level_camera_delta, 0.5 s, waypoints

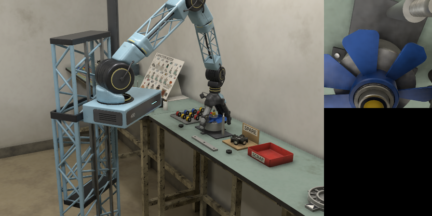R 279 746 2122, 0 100 0, 77 -1 64, 152, tips 0 -89 176, 30 87 178, 0 87 178, -30 88 178. Base. Camera 793, 0 30 96, 100 1 0

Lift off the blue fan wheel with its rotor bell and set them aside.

R500500500500500500484t500508500i500489500m500490500r500489500 B500500500
